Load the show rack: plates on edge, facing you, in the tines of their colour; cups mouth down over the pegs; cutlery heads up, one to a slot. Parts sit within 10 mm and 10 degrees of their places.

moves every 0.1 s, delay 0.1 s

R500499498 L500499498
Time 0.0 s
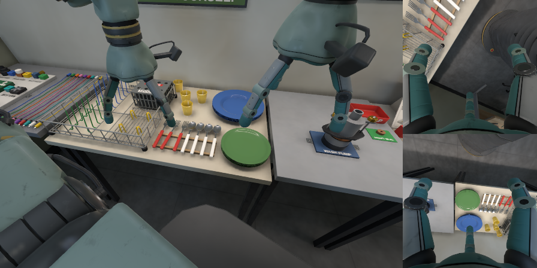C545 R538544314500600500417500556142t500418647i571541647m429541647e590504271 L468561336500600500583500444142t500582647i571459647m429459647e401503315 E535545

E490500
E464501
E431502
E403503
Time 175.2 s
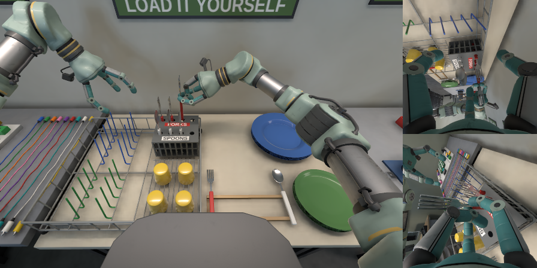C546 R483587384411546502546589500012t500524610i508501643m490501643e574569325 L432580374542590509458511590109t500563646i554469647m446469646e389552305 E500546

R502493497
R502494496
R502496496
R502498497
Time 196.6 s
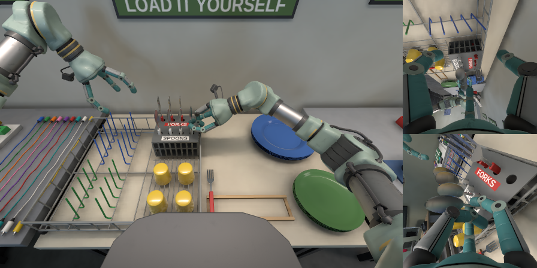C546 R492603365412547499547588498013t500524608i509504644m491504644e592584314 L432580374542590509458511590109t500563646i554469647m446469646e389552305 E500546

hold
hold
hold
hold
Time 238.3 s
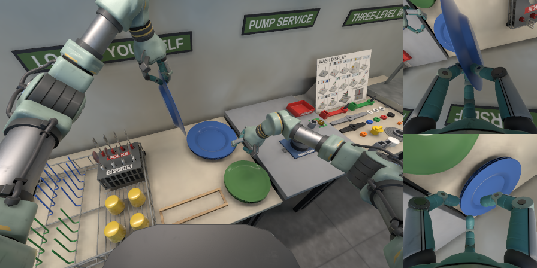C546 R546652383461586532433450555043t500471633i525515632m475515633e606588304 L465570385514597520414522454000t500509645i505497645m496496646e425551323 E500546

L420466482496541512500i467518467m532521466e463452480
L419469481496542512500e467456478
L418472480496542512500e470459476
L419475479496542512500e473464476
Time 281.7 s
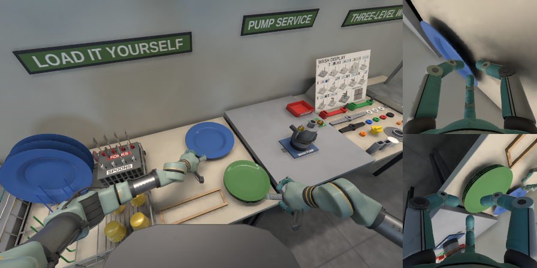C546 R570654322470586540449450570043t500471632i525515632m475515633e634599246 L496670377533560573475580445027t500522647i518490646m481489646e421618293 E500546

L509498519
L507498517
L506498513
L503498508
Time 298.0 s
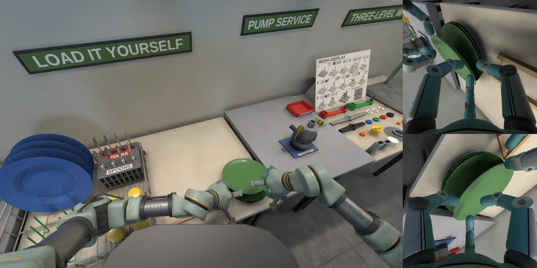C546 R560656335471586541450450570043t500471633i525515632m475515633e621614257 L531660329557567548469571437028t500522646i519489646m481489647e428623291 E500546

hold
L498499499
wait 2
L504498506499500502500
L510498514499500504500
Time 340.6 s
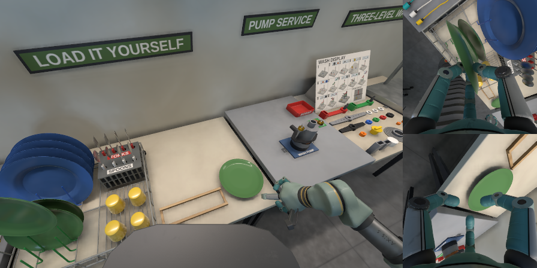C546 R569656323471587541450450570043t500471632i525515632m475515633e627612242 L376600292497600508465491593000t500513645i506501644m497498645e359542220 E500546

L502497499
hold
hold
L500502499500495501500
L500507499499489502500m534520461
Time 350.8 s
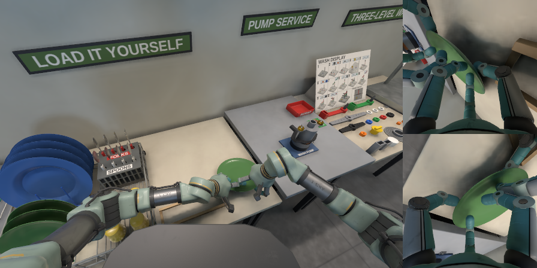C546 R554667341484596521444474579045t500471633i528515633m475515633e611612278 L533670342556569546467570436015t500517647i512494646m486492647e433621295 E500546

Ri501500500 L498500497i496502500m505503500
Ri499500500 L498500498i496502500m505503499
Ri497500499 Li496502500m505503499
Ri496500499 L499499499i496502500m505503500
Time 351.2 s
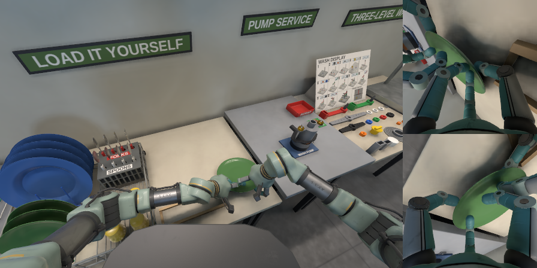C546 R554667341485596521444474578045t500471633i529515633m475515633e611613278 L533671342556569546467570436008t500518646i508496647m492495647e433621294 E500546

R501498496 Li499500499m501500499
R506498490 Lt500488495i485508490m514508490
R511496482 L499498499t500477488i473515477m526515477
R517492475t500501499e521490482 L499496499501500500500t500471481i466519466m533519466
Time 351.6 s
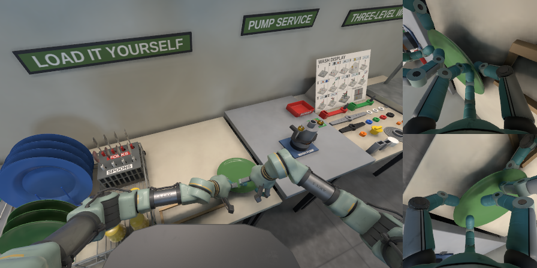C546 R555667340485596521444474578043t500471633i526515633m475515633e612612277 L533671342556569546467569436004t500517646i506497646m494497646e433621294 E500546

R521486468e527485478 L499494498i467516468m532519468
R524479464t500499500 L499491498
R521478468 L500484500498500504500
R513484479 L502475503496501510500t500473482e512478526
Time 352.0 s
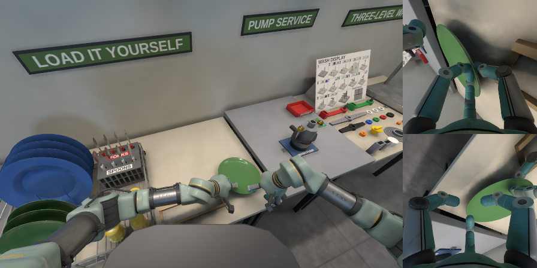C546 R562663330485596522444473578043t500471632i526515633m475515633e620608270 L533669342556568547467570437000t500515645i505501644m496498644e433621294 E500546

L505464505494502516500e523466538
L507456506492503522500e533455546
L508449507490503525500m531517470
L508445506488503526500
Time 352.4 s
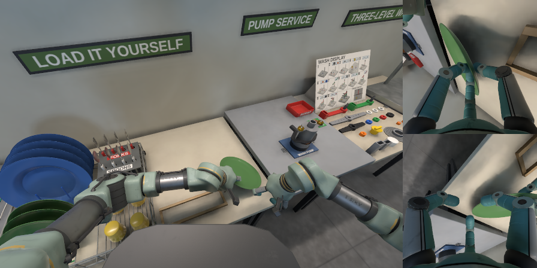C546 R564660327485596521444474578043t500470632i526515633m475515633e625605266 L534659344544580541455559433000t500514645i505501644m496499644e438613304 E500546

L507442506485503525500
L507440507481502524500
L507437508478501523500
L507435507475501522500
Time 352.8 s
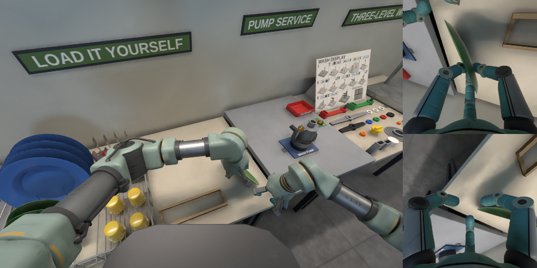C546 R564660327485596521444474578043t500470632i526515633m475515633e624605266 L536642346520595525440532426000t500513644i505501644m496498644e452593317 E500546

L498436503477500519500t500475484m531518469
L481441498484500512500m532518468
L459453491491500506500t500476485
L437468485
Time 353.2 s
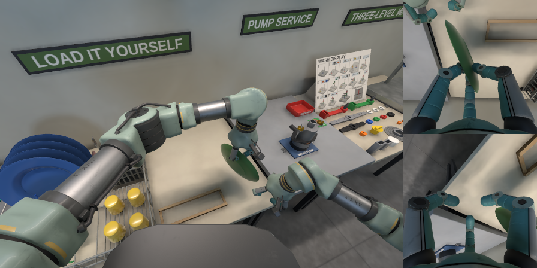C546 R564660326485596521444474578043t500470632i526515633m475515633e624605266 L533623347501600502437503423000t500513644i505500645m496498644e466570323 E500546

L423480480498502501500e426488508
L418486476499505501500e420494502
L417487473499511501500e420496496
L419486471499517500500m532519467e420496490
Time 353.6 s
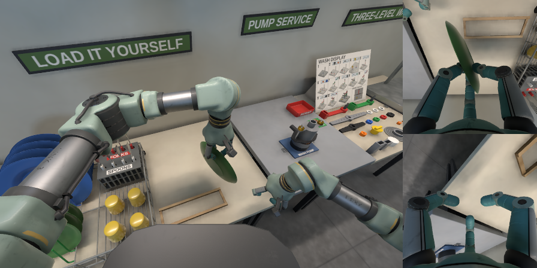C546 R564660327485596521444474578043t500470632i526515633m475515633e625605266 L511616341500600500434500425000t500513644i505500645m496498644e446564326 E500546

L419485469498523499500e418500483
L419484467497528498500
L419483466496533496500
L419482466495536495500
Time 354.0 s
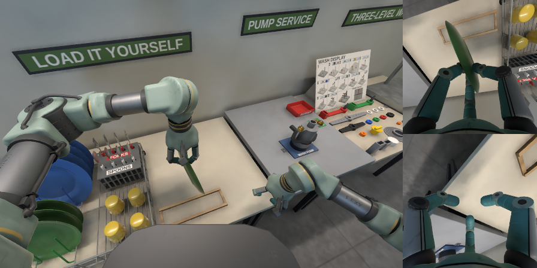C546 R564660327485596521444474578043t500470632i526515633m475515633e625605266 L488612333501600499420500440000t500513644i505500645m496498644e419563322 E500546

L420482465495539494500e422506456
L421481464496541493500t500477485e425508449
L422481463497542492500e430508443
L423480462498542493500m533518466
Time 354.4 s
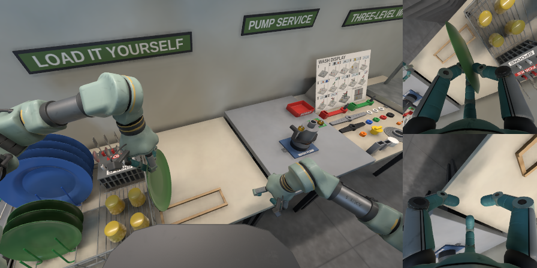C546 R565660327485596521444474578043t500470632i526515633m475515633e625605266 L464607322506600493403504477000t500513644i505500645m496498644e394564309 E500546

L423479461500541494500
L424479460502540495500e442487427
L425479459504538497500t500477486e446484421
L426480459506536499500e453482416
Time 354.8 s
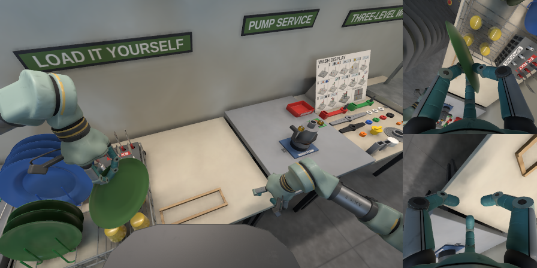C546 R565660327485596521444474578043t500470632i526515633m475515633e625605266 L436600309509599490405512528000t500513644i505500645m496498644e374563288 E500546

L430481460508533501500e463480415
L435483463508529503500e471478414
L442485467508525504500
L449488472507521505500
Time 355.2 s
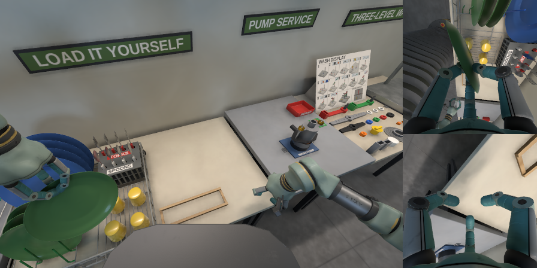C546 R565659327485596521444474578043t500470632i526515633m475515633e626605267 L414594297506600495421508560000t500513644i505500645m496498644e360557260 E500546

L454490475506519505500m533519465
L456493477506518505500
L455496477505519505500
R501499499 L452500478505521505500
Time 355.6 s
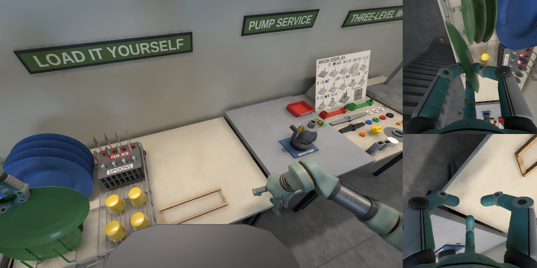C546 R565660327485597521444474578043t500470632i526515633m475515633e625605267 L400592290501600501433500574000t500513644i505500645m496498644e357547236 E500546

L452508482505523504500
L455520488504525504500
L465524493503522503500m531518469
L479518497501515502500
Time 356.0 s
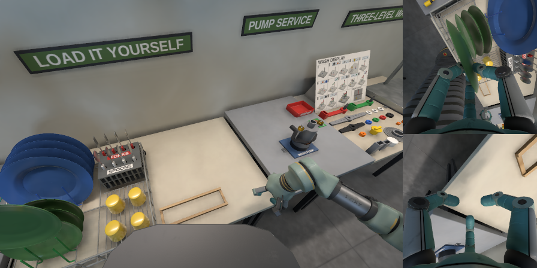C546 R565660327485596521444474578043t500470632i526515633m475515633e625605267 L383596285497600507456493589000t500513644i505500645m496498644e360542217 E500546

hold
hold
L501498499501501501500
hold
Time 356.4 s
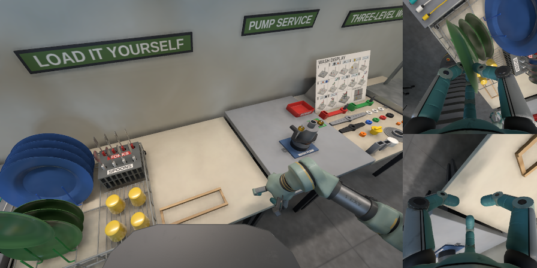C546 R565660327485597521444474578043t500470632i526515633m475515633e626605267 L379600284497600507465492593000t500513644i505500645m496498644e360543213 E500546

Lt500477486
hold
hold
hold
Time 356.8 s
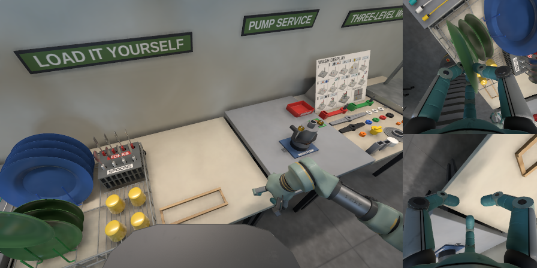C546 R565660327485597521444474578043t500470632i526515633m475515633e625605267 L379600285496600508465491593000t500513644i505500645m496498644e361543212 E500546

L502497499
R502499499 L503497498
R503500499 L503496498
L503497498
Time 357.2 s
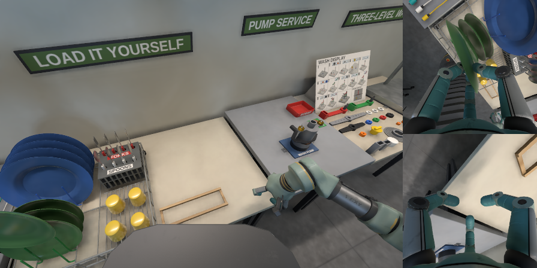C546 R565660327485597521444474578043t500470632i526515633m475515633e625605267 L379600284496600508465491593000t500513644i505500645m496498644e360543212 E500546

hold
R501499499
hold
hold
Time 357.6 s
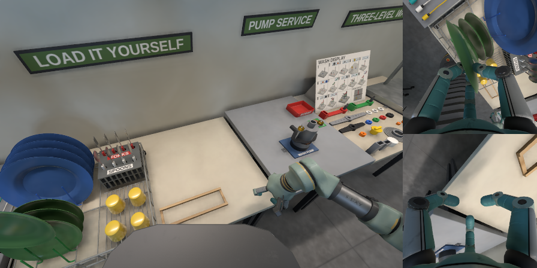C546 R565660327485597521444474578043t500470632i526515633m475515633e626605267 L380600284496600508465491593000t500513644i505500645m496498644e360543212 E500546

L500502498500495500500
L500507497500489501500
L500513496499486501500
L500518495499485501500e499503503
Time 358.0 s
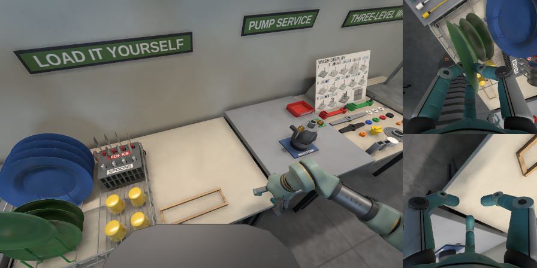C546 R565660327485597521444474578043t500470632i526515633m475515633e626605267 L380601284496600508461491592000t500513644i505500645m496498644e361543212 E500546

L501526495498489501500
L502533494497494500500
L503538493496498499500m532518468
L503540493496500499500
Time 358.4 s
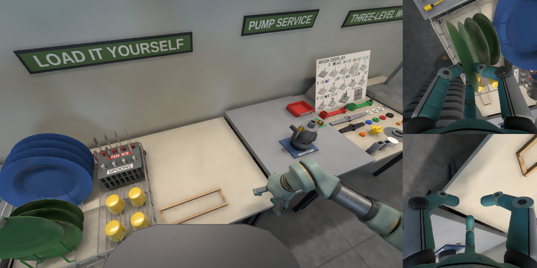C546 R565660327485597521444474578043t500470632i526515633m475515633e626605267 L379609283494600505449493586000t500513644i505500645m496498644e360544214 E500546

L503540493496500499500
L503538493496500499500
L503533495
L502527496498500500500
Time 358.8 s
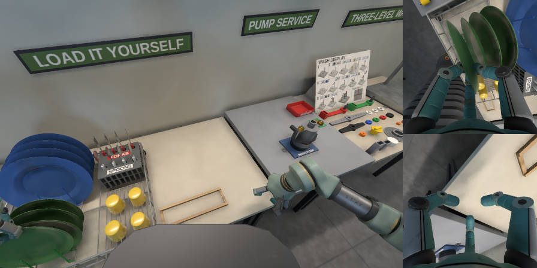C546 R565660327485597521444474578043t500470632i526515633m475515633e626605267 L380624281496600500449498586000t500513644i505500645m496498644e359545217 E500546

L502522498498500500500
L502519498498500500500t500478487e497509510
L501512499e499507509
L501505499e499504504
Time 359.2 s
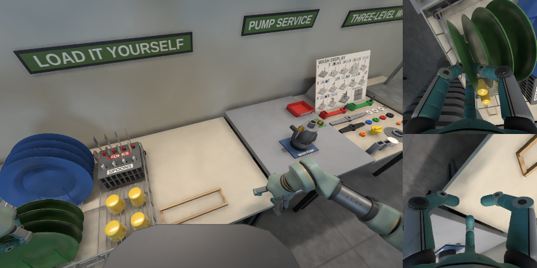C546 R565660327485597521444474578043t500470632i526515633m475515633e626605266 L381632280496600497448501586000t500513644i505500645m496498644e358547221 E500546

hold
hold
hold
hold
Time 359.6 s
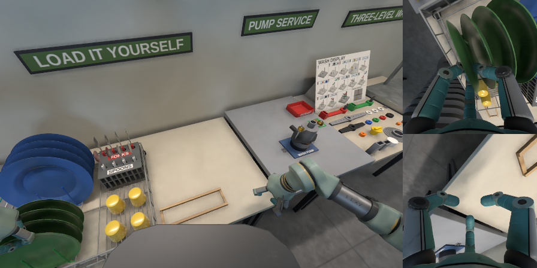C546 R565660327485596521444474578043t500470632i526515633m475515633e626605267 L381634280496600497449501586000t500513644i505500645m496498644e358548222 E500546

L501499499t500483490i473513477m526515477
Lt500494497i490505494m510506494
L501498500t500501500i501500500m499500500
Lt500502500i502499500m499499500
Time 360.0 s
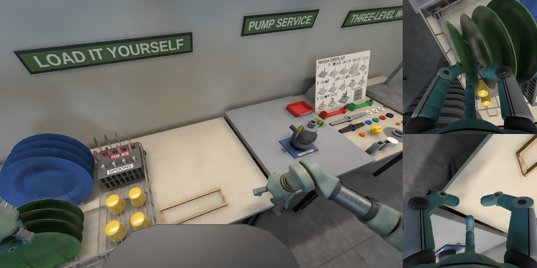C546 R565660327485596521444474578043t500470632i526515633m475515633e625605267 L381634280496600497449500586001t500514645i506500645m495497645e358548222 E500546

Lt500503500i502499499m498499499
Lt500504500i503499499m497499499
Lt500516501i516490500m485492500
Lt500523502i522485500m479489501
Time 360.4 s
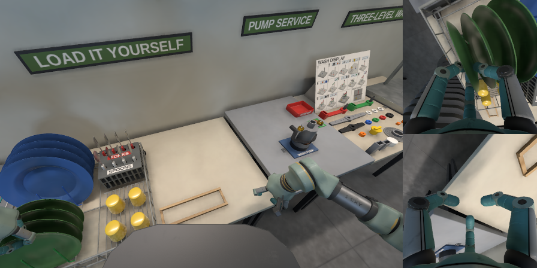C546 R565660327485596521444474578043t500470632i526515633m475515633e625605267 L381633280496600497449500586007t500516644i509497645m492495645e358548222 E500546

Lt500526502i516489501m484491501
Lt500526502i506495501m492495501
Lt500524502
Lt500523503
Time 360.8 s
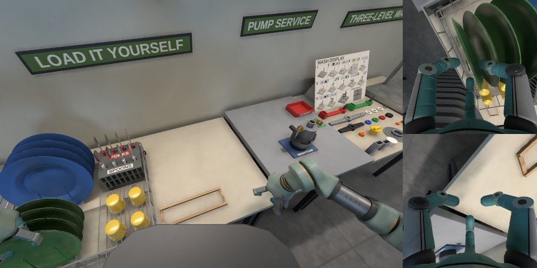C546 R565660328485596522444473578043t500470632i526515633m475515633e625605268 L381633280496600498448500586043t500529644i527485646m474485646e357548222 E500546

L495500507t500522503
L495493509t500522503
L494485510t500522503
L494476511
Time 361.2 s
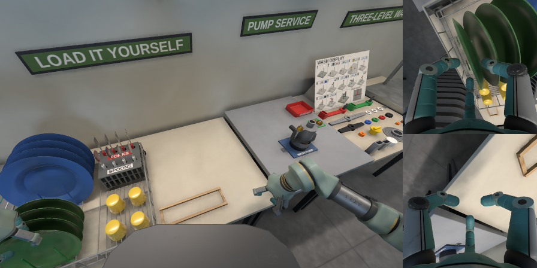C546 R565660328485596522444473578043t500470632i526515633m475515633e625605268 L381632280496600498448500586046t500534645i526486646m474485646e357548222 E500546

L496470511t500520502
L501459514498499497500
L509450518498498496500t500519502
L522447524499499498500t500496500
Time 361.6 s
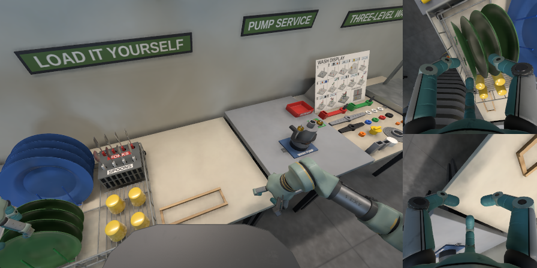C546 R565660328485597521444474578043t500470632i526515633m475515633e625605267 L381622283497600497448501585058t500551648i526486646m474485646e358546220 E500546

L531449529500502501500t500481499
L527463523501502503500t500479499
L517479514
L507491505
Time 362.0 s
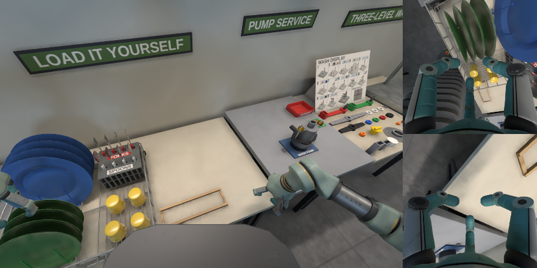C546 R565660327485597521444474578043t500470632i526515633m475515633e625605266 L389607291497600497449501586046t500534647i526486646m474485646e357547230 E500546

hold
hold
hold
hold
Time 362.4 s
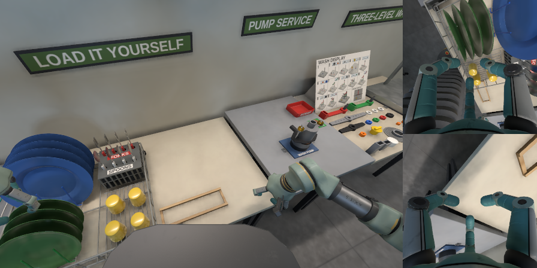C546 R565660327485596521444474578043t500470632i526515633m475515633e626605266 L390606292496600497448501586044t500531647i526486646m474485646e357548232 E500546

hold
hold
hold
hold
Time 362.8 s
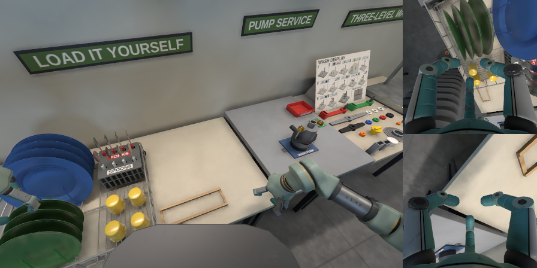C546 R565660327485597521444474578043t500470632i526515633m475515633e625605266 L390606292496600497448501586044t500531647i526486646m474485646e357548232 E500546

hold
hold
hold
hold
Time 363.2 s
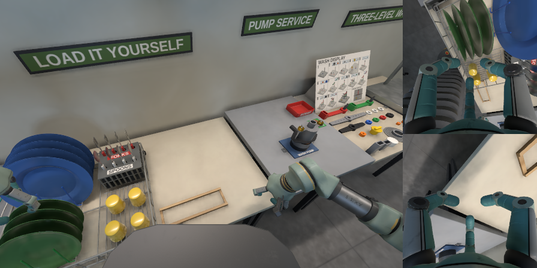C546 R565660327485597521444474578043t500470632i526515633m475515633e625605266 L390606292496600497449501586044t500531647i526486646m474485646e357548232 E500546

done
